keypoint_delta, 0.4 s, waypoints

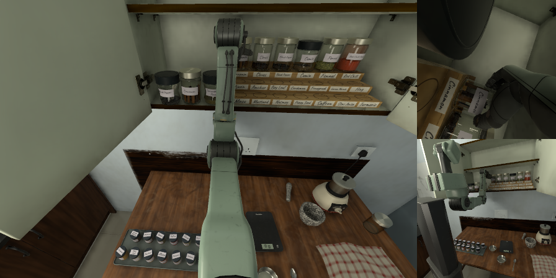R 132 104 737, 71 27 65, -66 -9 75, 75, tips 20 8 149, 28 101 150, 5 103 150, -16 105 146. Base. Head 24 38. Camera 1004, 0 62 79, 100 0 0

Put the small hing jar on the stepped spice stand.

R500500500510502489490499512t500493500i500509500m500507500r500507500 B500500500
